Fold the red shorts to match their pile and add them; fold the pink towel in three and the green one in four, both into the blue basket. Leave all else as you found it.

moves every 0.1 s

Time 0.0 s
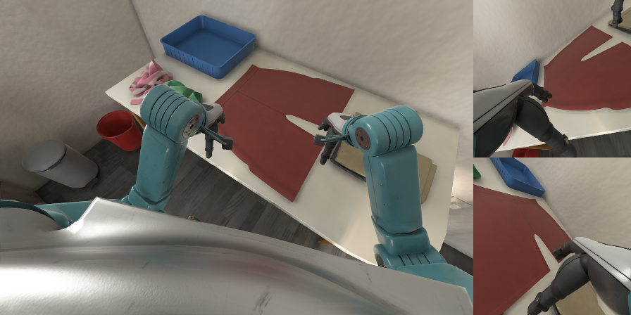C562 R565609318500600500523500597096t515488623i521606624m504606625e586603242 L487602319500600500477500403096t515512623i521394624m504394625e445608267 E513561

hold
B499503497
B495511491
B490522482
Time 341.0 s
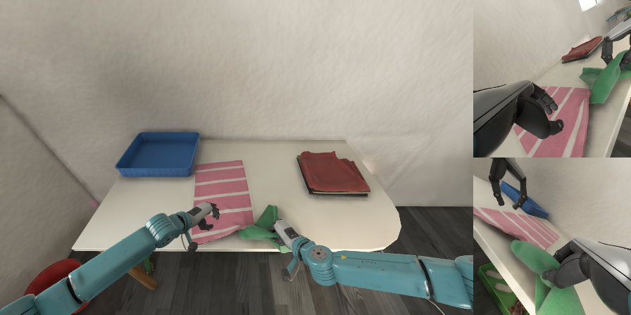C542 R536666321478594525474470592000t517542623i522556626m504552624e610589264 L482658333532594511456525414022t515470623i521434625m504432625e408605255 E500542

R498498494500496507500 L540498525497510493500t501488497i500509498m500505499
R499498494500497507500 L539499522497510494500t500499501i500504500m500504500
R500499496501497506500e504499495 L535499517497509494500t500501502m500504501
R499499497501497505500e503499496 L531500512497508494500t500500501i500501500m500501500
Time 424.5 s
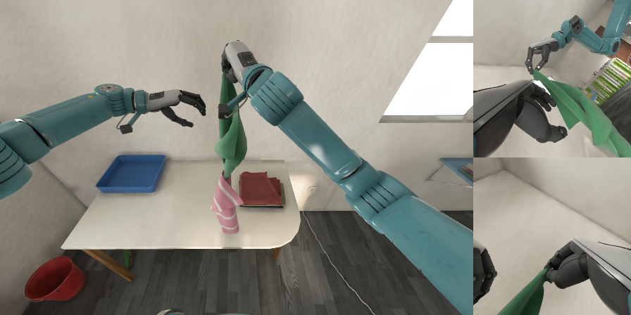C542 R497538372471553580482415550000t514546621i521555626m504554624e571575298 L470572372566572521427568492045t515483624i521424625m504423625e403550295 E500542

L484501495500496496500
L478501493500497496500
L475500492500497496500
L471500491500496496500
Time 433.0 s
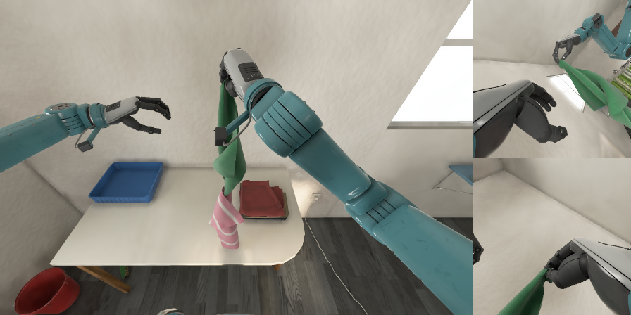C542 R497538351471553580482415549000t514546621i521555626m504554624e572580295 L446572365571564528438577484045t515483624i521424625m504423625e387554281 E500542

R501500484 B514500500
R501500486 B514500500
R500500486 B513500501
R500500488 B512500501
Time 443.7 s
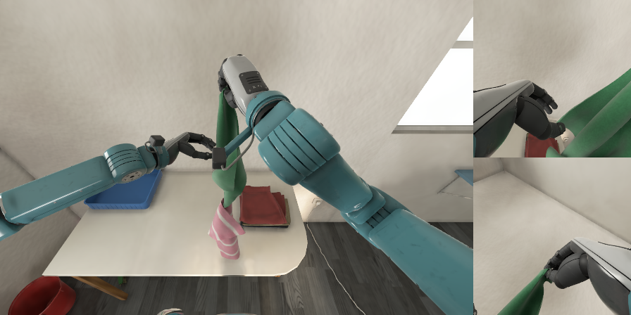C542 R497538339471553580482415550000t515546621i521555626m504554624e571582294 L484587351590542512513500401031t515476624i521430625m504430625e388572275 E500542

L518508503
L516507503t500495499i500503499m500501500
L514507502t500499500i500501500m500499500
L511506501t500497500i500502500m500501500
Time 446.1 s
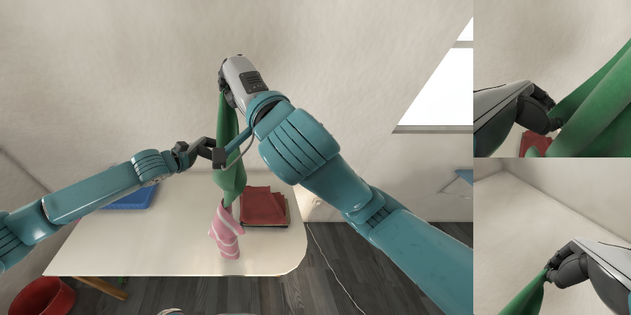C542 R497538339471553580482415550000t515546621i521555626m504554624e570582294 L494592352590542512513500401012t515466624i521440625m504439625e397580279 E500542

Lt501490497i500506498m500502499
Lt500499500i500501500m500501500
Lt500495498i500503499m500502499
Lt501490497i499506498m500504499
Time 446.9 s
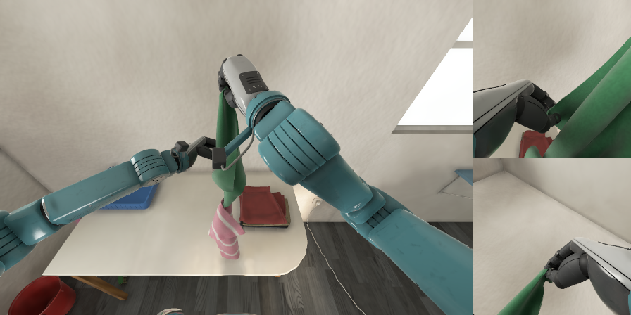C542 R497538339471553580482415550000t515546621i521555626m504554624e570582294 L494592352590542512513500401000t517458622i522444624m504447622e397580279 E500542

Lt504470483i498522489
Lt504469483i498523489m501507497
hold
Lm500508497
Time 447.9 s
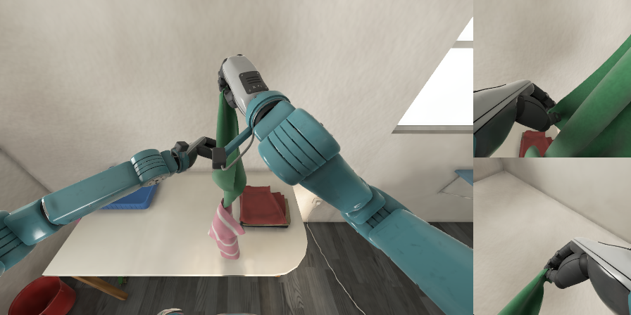C542 R497538339471553580482415550000t515546621i521555626m504554624e570582294 L494592352590543512513500401000t517457623i521444625m504448624e397580279 E500542

R502499502499501500500e504494503 L488496499504499505500
R503498503e506489505 L482493500506498507500i498525487m500509495
R503498504499501500500e506489505 L480492500506498508500
R503498505498502499500e505491505 L480491500507499509500
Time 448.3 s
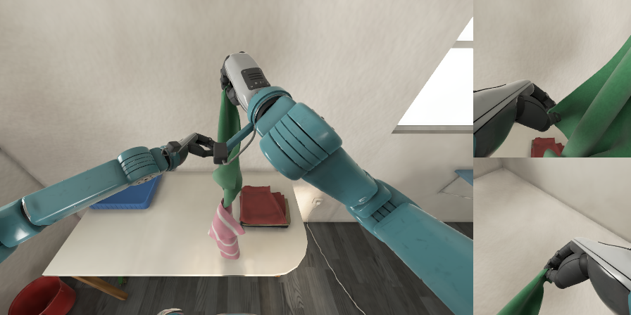C542 R499537341473554580482416551000t515546621i521555626m504554624e573579295 L487589353585550518515510402000t517457623i521444625m504448624e392577277 E500542

R503499505 L481491500507499509500
R504499504498501500500 L482491500506498508500i498526487
R504499504498501500500 L483490500506498508500
R504499504499502500500 L483489500507498508500
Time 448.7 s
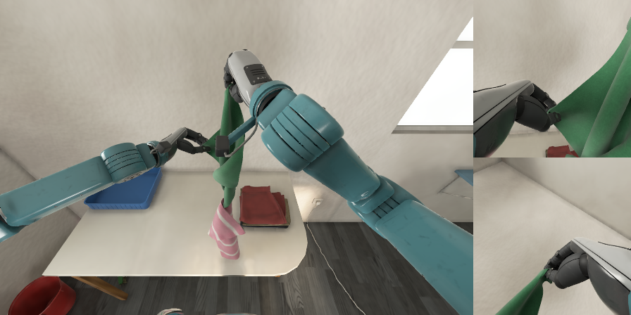C542 R500537343475557579483418554000t514546621i521555626m504554624e573577296 L479586353577558525516521404000t517457623i521444625m504448623e388572274 E500542

R503499505499502500500 L483488500507499508500m501509495
R503500505 L483488500506499509500e490485496
R504500505499501499500 L484488500507498509500e491486496
R505501506498502499500 L484487501508498509500
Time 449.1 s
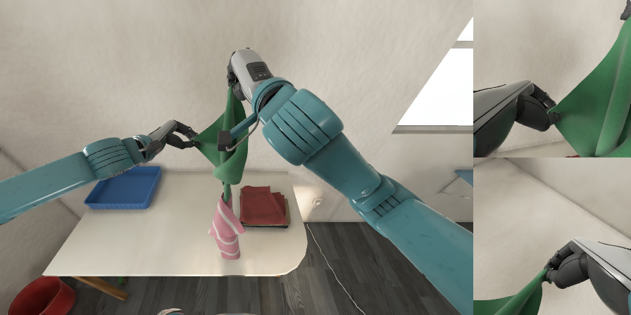C542 R502537345477558578484418556000t515546621i521555626m504554624e574577296 L472581353569564534514533407000t517457623i521445625m504449623e384567272 E500542

R506501506 L484485500508498510500
R505502506499501500500 L484484500507498510500
R505503507499502500500e500504498 L484483500507498510500
R505504507498502500500e498505498 L485483501508499510500
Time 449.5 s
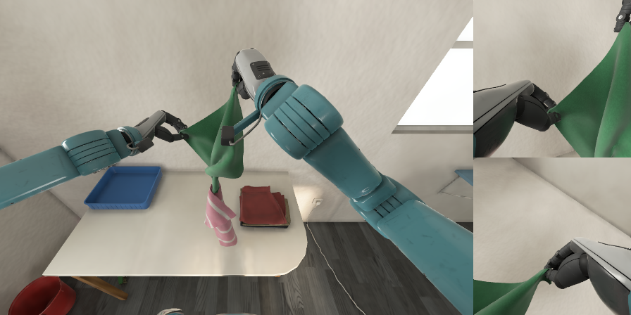C542 R504539348479560578485420558000t515546621i521555626m504554624e574577296 L464574354558570543511545411000t517457623i521445625m504449623e380563270 E500542

R505504506498501499500e500504498 L486483501508499510500
R504504505499501499500e502502499 L487484500507498509500
R504504505499502500500 L490484499507498509500
R504504505499502500500 L491485499507498509500
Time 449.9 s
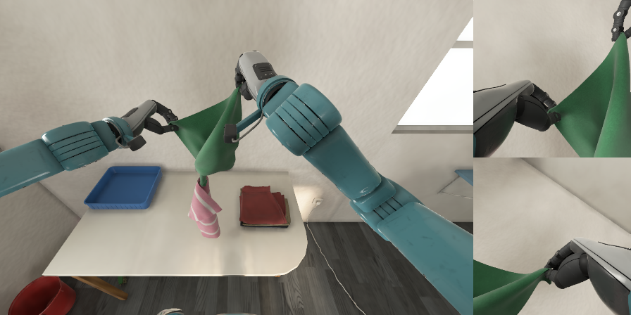C542 R506540350481561577486421560000t515546621i521555626m504554624e574578296 L459567354547572552506556417000t517456623i521445625m504449623e378559268 E500542

R503504504499501500500 L492485500507498509500
R503505504499501500500 L493486499507498508500
R503506504499501500500 L493487499507499508500
R503506504 L493486499507499508500
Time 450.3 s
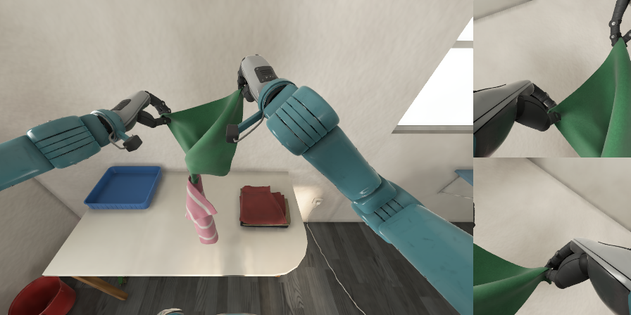C542 R507542352482562576486422561000t515546621i521555626m504554624e575579295 L455561354537571560500564423000t517456622i521445625m504449623e377556267 E500542

R502507503499501499500 L494486499506498508500
R502508503 L494487499506498508500
R502508503499501500500 L494488500506498508500
R501508503 L496488499506499508500
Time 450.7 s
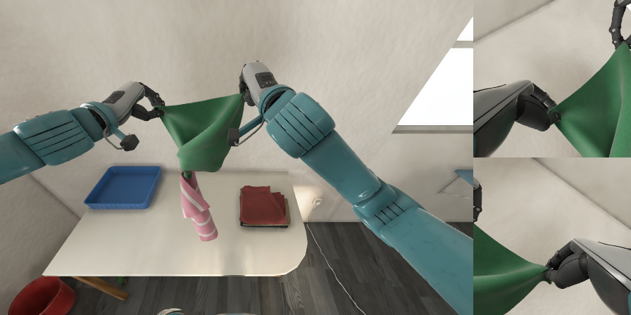C542 R508546353483563576487423562000t515546621i521555626m504554624e576580294 L452556354527569567495571429000t517456622i521445625m504449623e376555267 E500542

R501509502499501500500 L497488499507499508500
R502510502 L497488499507498508500
R501510502499501500500 L498488499506498508500
R501508501 L500491500505499506500
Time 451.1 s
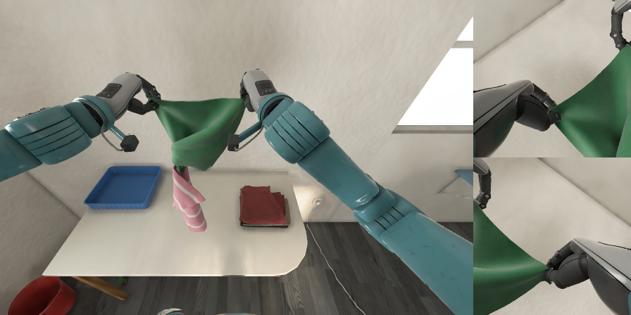C542 R509550354484564575487423563000t514546621i521555626m504554624e577583292 L451551354518565574487576436000t517456622i521445625m504449623e377553267 E500542

L500496500
L500499500501500501500
hold
hold
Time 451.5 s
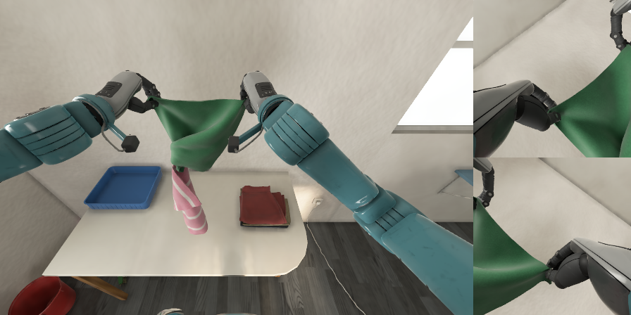C542 R509550354484564575487423563000t514546621i521555626m504554624e577583292 L451550354516564575486577437000t517456622i521445625m504449623e377553268 E500542

R500500500
hold
hold
hold
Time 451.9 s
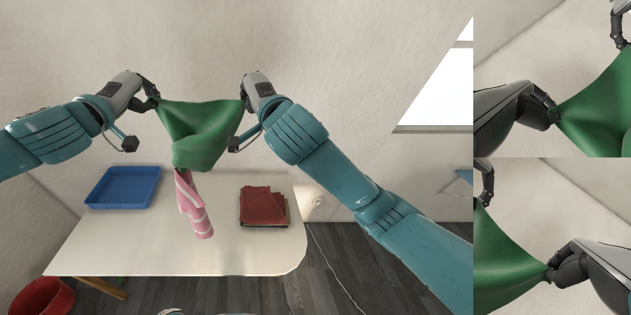C542 R509550354484564575487423563000t514546621i521555626m504554624e577583292 L451550354516564575486577437000t517456622i521445625m504449623e377553268 E500542

hold
hold
hold
hold
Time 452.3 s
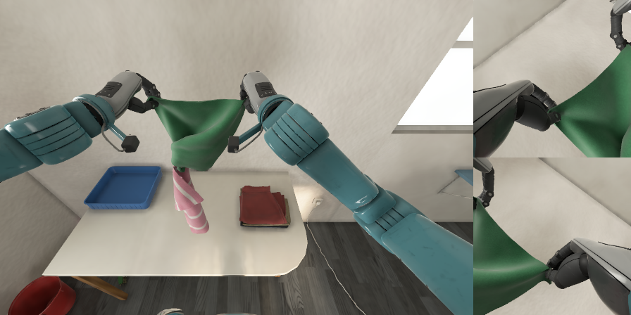C542 R509550354484564575487423563000t514546621i521555626m504554624e577583292 L451550354516564575486577437000t517456622i521445625m504449623e377553268 E500542

hold
hold
hold
hold
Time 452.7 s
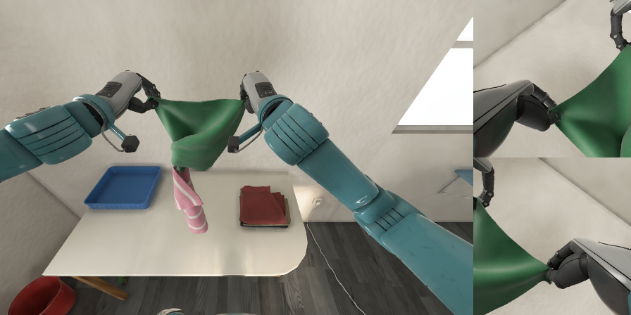C542 R509550354484564575487423563000t514546621i521555626m504554624e577583292 L451550354516564575486577437000t517456622i521445625m504449623e377553268 E500542

hold
hold
hold
hold
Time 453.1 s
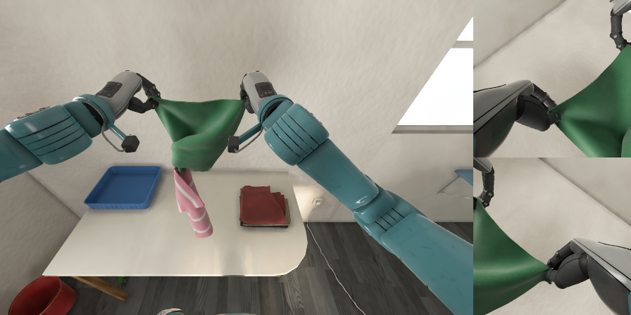C542 R509550354484564575487423563000t514546621i521555626m504554624e577583292 L451550354516564575486577437000t517456622i521445625m504449623e377553268 E500542

hold
hold
hold
hold
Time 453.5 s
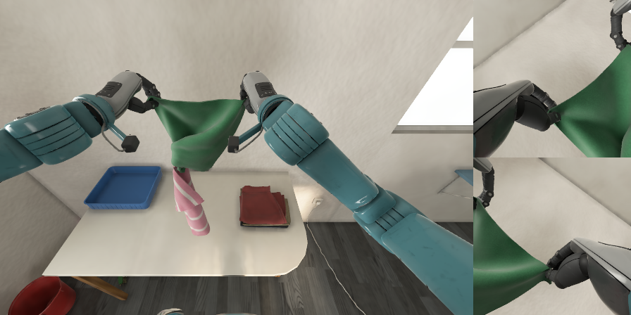C542 R509550354484564575487423563000t514546621i521555626m504554624e577583292 L451550354516564575486577437000t517456622i521445625m504449623e377553268 E500542

hold
hold
hold
hold
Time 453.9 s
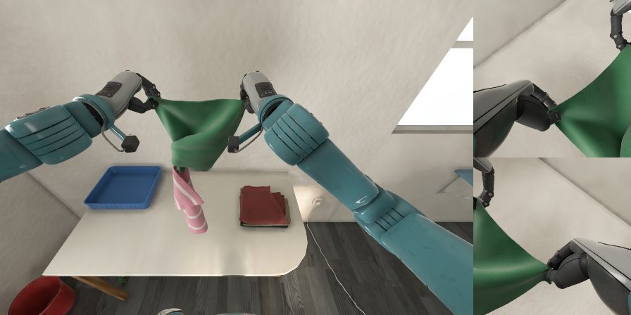C542 R509550354484564575487423563000t514546621i521555626m504554624e577583292 L451550354516564575486577437000t517456622i521445625m504449623e377553268 E500542

hold
hold
hold
hold
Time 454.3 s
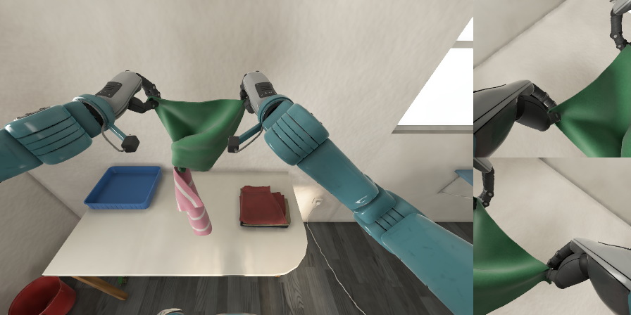C542 R509550354484564575487423563000t514546621i521555626m504554624e577583292 L451550354516564575486577437000t517456622i521445625m504449623e377553268 E500542

hold
hold
hold
hold
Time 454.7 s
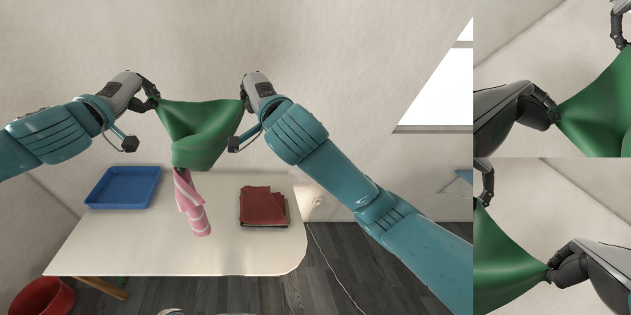C542 R509550354484564575487423563000t514546621i521555626m504554624e577583292 L451550354516564575486577437000t517456622i521445625m504449623e377553268 E500542

hold
hold
hold
hold
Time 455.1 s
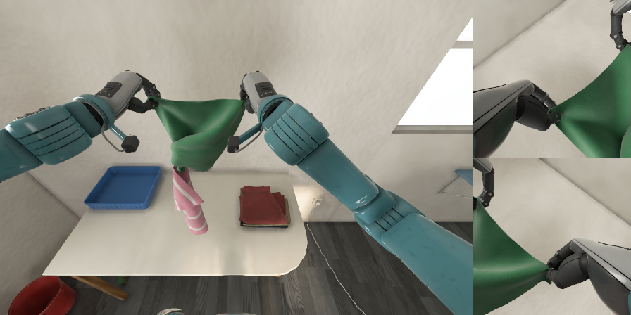C542 R509550354484564575487423563000t514546621i521555626m504554624e577583292 L451550354516564575486577437000t517456622i521445625m504449623e377553268 E500542

hold
hold
hold
hold
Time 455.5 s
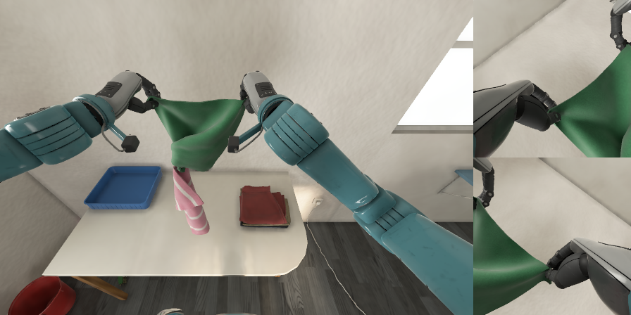C542 R509550354484564575487423563000t514546621i521555626m504554624e577583292 L451550354516564575486577437000t517456622i521445625m504449623e377553268 E500542

hold
hold
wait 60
R489491494501497500500 L502507499499503499500
R478483488502494500500 L504513499499506498500
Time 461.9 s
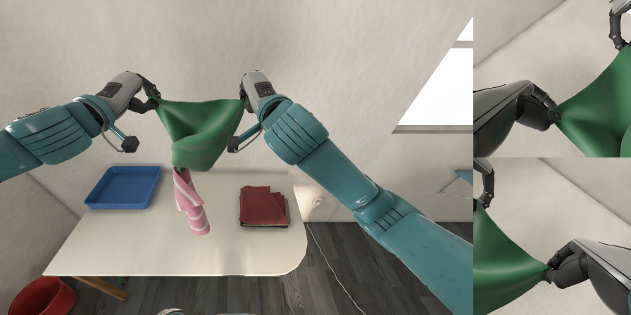C542 R507549353483564575486423562000t514546621i521555626m504554624e576583293 L451551354518565574486576437000t517456622i521445625m504449623e376554267 E500542

R472480486502493501500e483488510 L504516499499507497500
R473481486502493501500 L503515499499507497500
R476482487502494501500e488486509 L504514500499507497500
R478483488502493501500e494481510 L505513500499507497500
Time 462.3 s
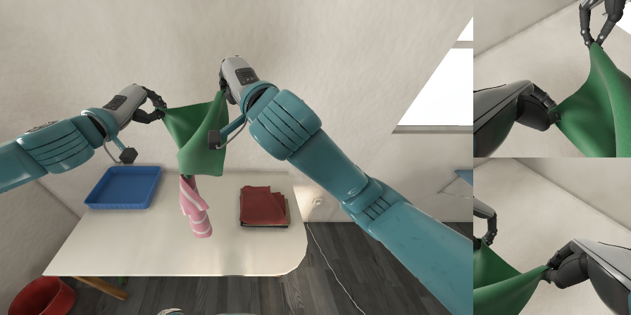C542 R496541347475561575481421558000t515546621i521555626m504554624e570577297 L454558354528565571482576437000t517456622i522445625m504449623e376556264 E500542

R480484489502493501500e496482509 L505512499500508497500
R481485490502493501500 L503511499499508497500
R482487490502493501500 L502510500499507498500
R484488491502493501500 L501510500499507498500
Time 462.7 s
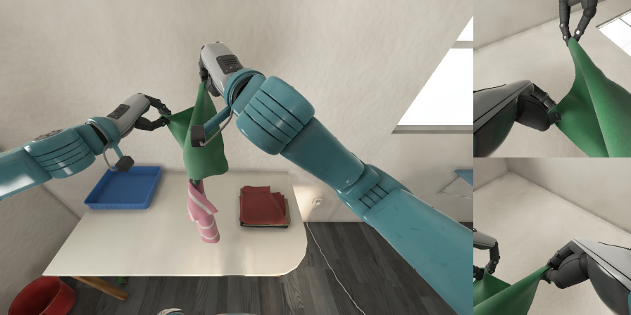C542 R487535343467559574477419554000t515546621i521555626m504554624e566572299 L455563353538564567479576439000t517456622i522445625m504449623e375557262 E500542

R486489493503493501500 L502509500499507497500
R489490494503493501500 L502507500499507497500
R491493495502493501500 L502505500499507497500
R493494496502493501500 L501505500499507497500
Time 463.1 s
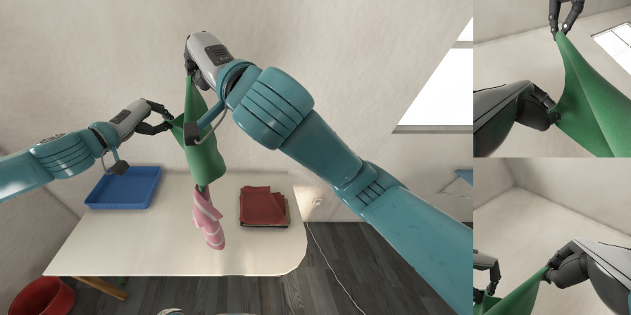C542 R482531340459556572473417549000t515546621i521555626m504554624e565571300 L457566353547563561475576440000t517456622i522445625m504449623e374558261 E500542

R496496498502493501500 L500504500499508497500
R498498499502493501500 L499502501499507498500t503468482
R499499499501495501500 L500500501500504499500t502477488i498519491m501504497
Lt499496498i499505498m501496501
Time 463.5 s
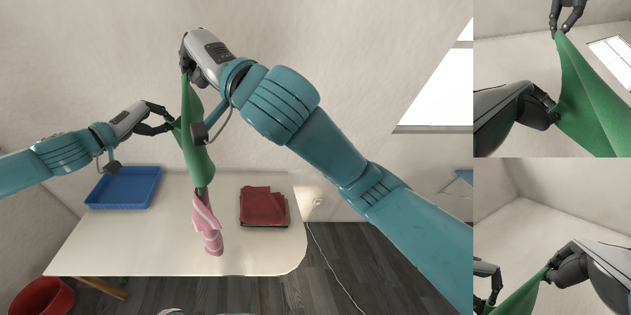C542 R480529339452553570470415544000t515546621i521555626m504554624e567571300 L457567353554562556472576442000t517456623i522444625m504449623e374557260 E500542

Lt498510502i499496500m501490502
Lt498512502i499495500m500490502
Lt498513502i499495500m500491502
Lt499506501i500497500m500497501
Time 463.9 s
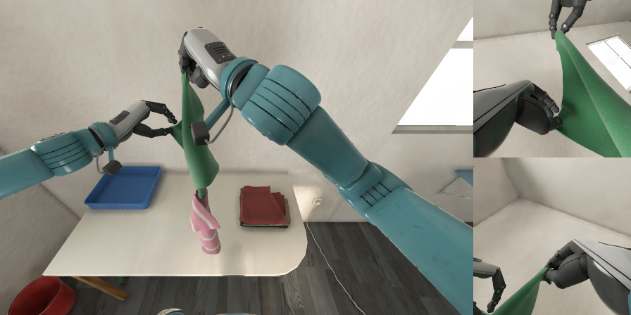C542 R480529339452553570470415544000t515546621i521555626m504554624e567571300 L457567353554562556472577442013t515467624i521439625m504439625e374557261 E500542

Lt500501500
Lt500501500i500498500m500498500
Lt500505500i500494500m500494500
hold
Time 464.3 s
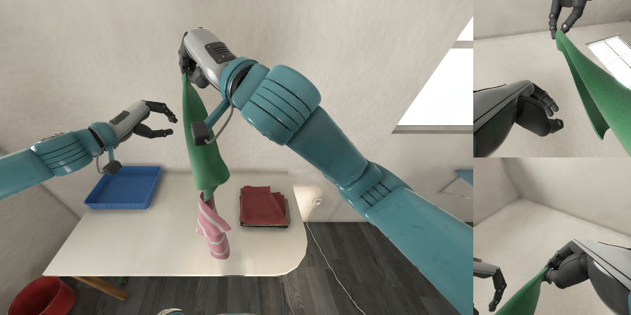C542 R480529339452553570470415544000t515546621i521555626m504554624e567571300 L457567353554562556472576442019t515470625i521436625m504436626e374557261 E500542

hold
hold
hold
Lt501502500i500499500m500499500
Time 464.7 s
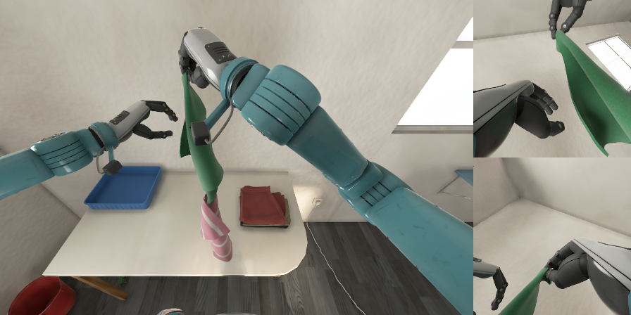C542 R480529339452553570470415544000t515546621i521555626m504554624e567571300 L457567353554562556472576442027t515474625i521432625m504432626e374558261 E500542

Lt501507500i500493500m500494500
hold
Lt500505500
hold
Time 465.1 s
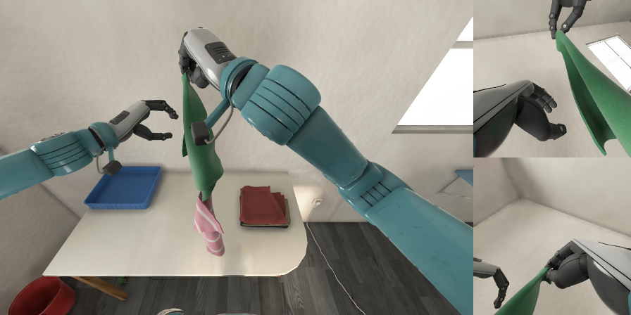C542 R480529339452553570470415544000t515546621i521555626m504554624e567571300 L457567353554562556472576442039t515480625i521426625m504426626e374557261 E500542

hold
L500500500499501499500t500502500i500499500m500498500
L497501501498507499500
L492502502496514498500i500499500
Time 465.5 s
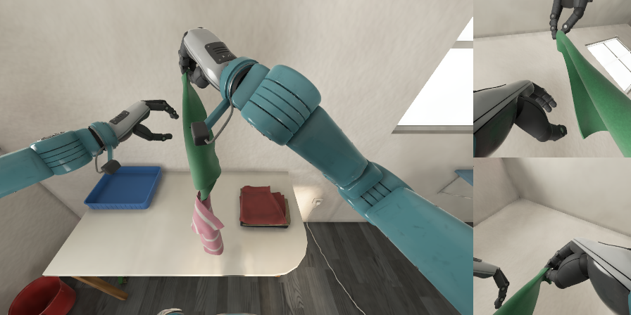C542 R480529339452553570470415544000t515546621i521555626m504554624e567571300 L457567353557563553471576442042t515481625i521425625m504425626e374556261 E500542

L485503503496517497500t500501500i500499500
L480504504495517497500t500502500i500498500m500498499
L478507504495517498500
L477508504495517498500t500502500i500498500m500498500
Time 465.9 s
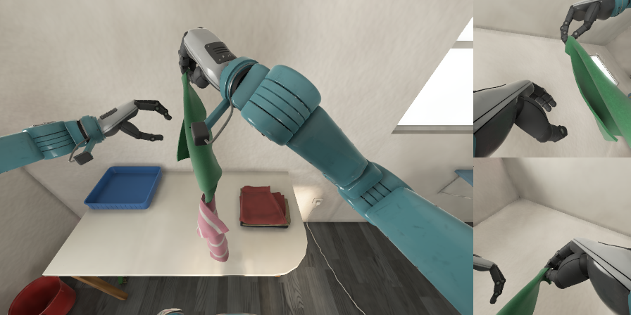C542 R480529339452553570470415544000t515546621i521555626m504554624e567571300 L450569354570563533460574446045t515483625i521423625m504423625e374545264 E500542

L478509504494517498500
L481510504494517498500t500502500i500498500m500498500
L486511503495518498500
L490511503494516498500t500502500i500498500m500498500
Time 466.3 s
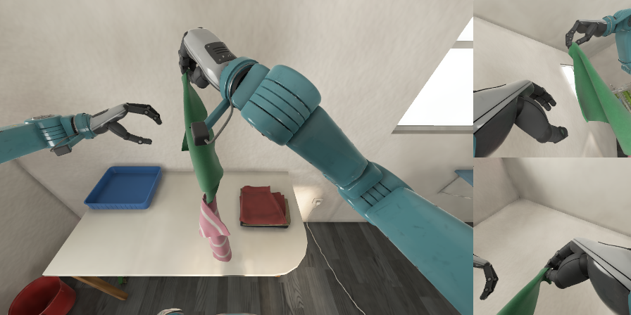C542 R480529339452553570470415544000t515546621i521555626m504554624e567571300 L442573355578562510449571452049t515485625i521421625m504421625e380546274 E500542

L496512502489508498500t500503500i500498500m500498500
L500513501484500499500i500498500m500498500
L501515500482496499500t500503500i500497500m500497500
L501517500482495499500
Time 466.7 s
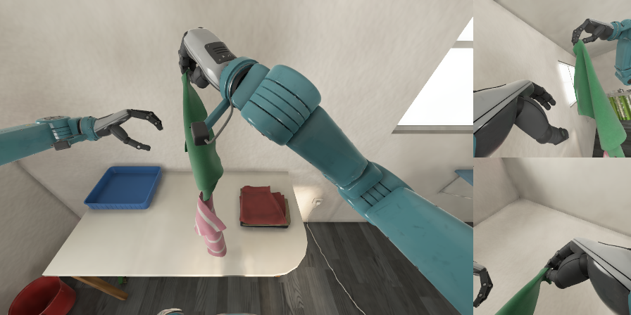C542 R480529339452553570470415544000t515546621i521555626m504554624e567571300 L441578355579560493448562441054t515488625i521419625m504419625e384547279 E500542

L502520501482495499500t500503500i500497500m500497500
L504522502482495500500
L504523502482495500500t500504500i500496500m500497500
L504523501481495499500i500498500
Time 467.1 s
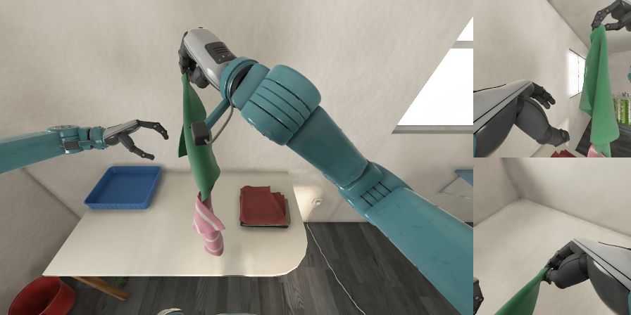C542 R480529339452553570470415544000t515546621i521555626m504554624e567571300 L442587355581557483453544423061t515491625i521415625m504415625e385549280 E500542

L505524501481495499500t500504500i500496500m500496500
L505524501482495500500
L506524501482496500500t500504500i500496500m500496500
L506523501482495499500
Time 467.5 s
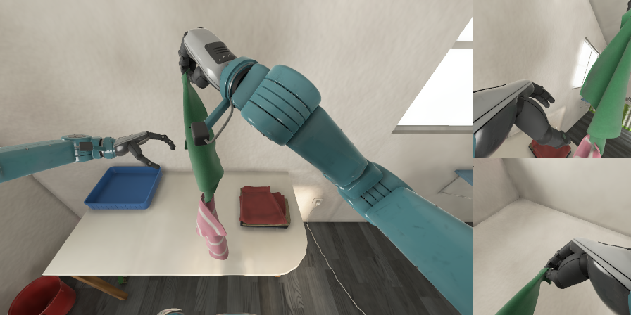C542 R480529339452553570470415544000t515546621i521555626m504554624e567571300 L444597355583550474459521411069t515495625i521411625m504411625e388551283 E500542

L506522501482495499500t500503500i500497500m500497500
L506521500483496500500t500503500i500497500m500497500
L508519500489502500500
L511518499496508500500m500498500
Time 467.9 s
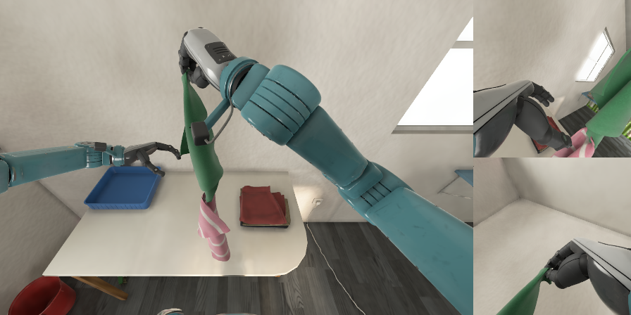C542 R480529339452553570470415544000t515546621i521555626m504554624e567571300 L447606355584542466463500407076t515498625i521408625m504408625e393554287 E500542

L514517498500511500500i500499500
L516516498500512501500t500501500i500499500m500499500
L518516496500512501500
L520516494500512500500t500502500i500499500m500499500
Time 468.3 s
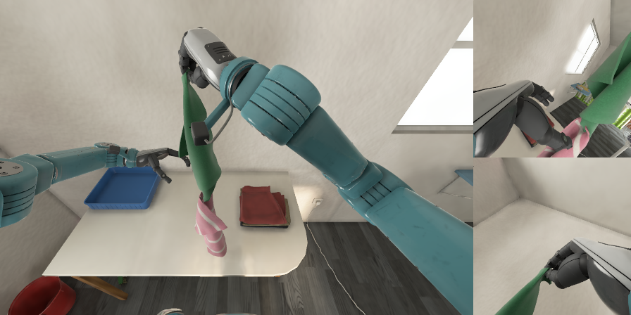C542 R480529339452553570470415544000t515546621i521555626m504554624e567571300 L453613353577543452448499415078t515499625i521407625m504407625e405562294 E500542

L521515494500512500500
L521514494500511500500
L514508495500507500500
hold
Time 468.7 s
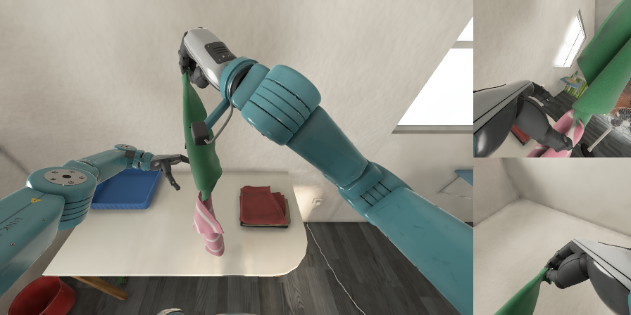C542 R480529339452553570470415544000t514546621i521555626m504554624e567571300 L461618350569542441436500424080t515501625i521406625m504406625e421571297 E500542

hold
hold
hold
hold
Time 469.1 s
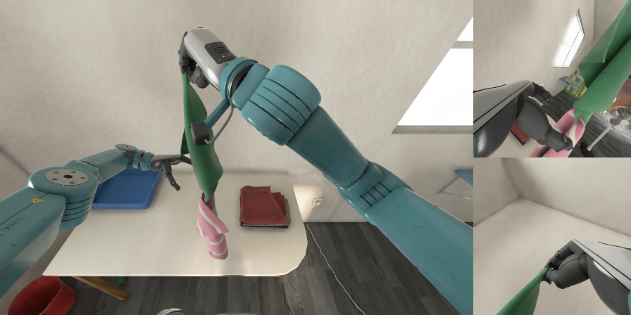C542 R480529339452553570470415544000t514546621i521555626m504554624e568571300 L461618350569542441435500424080t515501625i521406625m504406625e422571298 E500542

hold
R501500501
hold
hold
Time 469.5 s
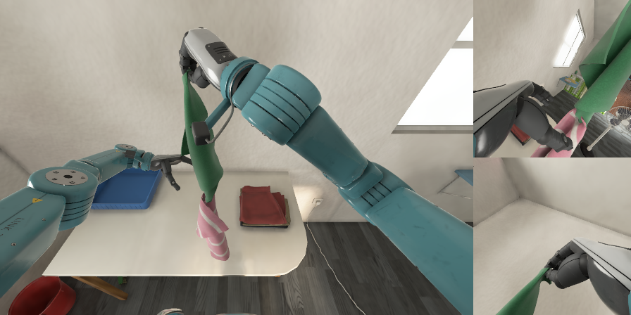C542 R480529340452553570470415544000t514546621i521555626m504554624e567571300 L461618350569542441435500424080t515501625i521406625m504406625e421571298 E500542

hold
hold
hold
hold
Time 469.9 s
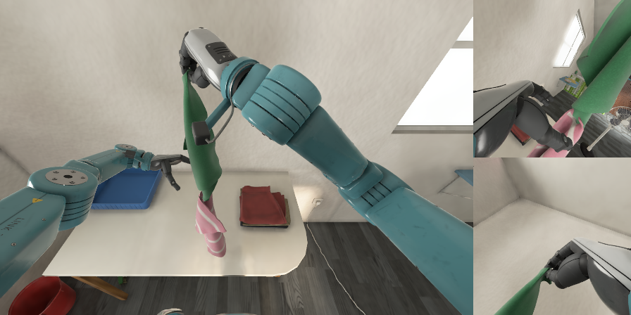C542 R480529340452553570470415544000t514546621i521555626m504554624e567571300 L461618350569542441435500424080t515501625i521406625m504406625e421571298 E500542

hold
hold
hold
hold
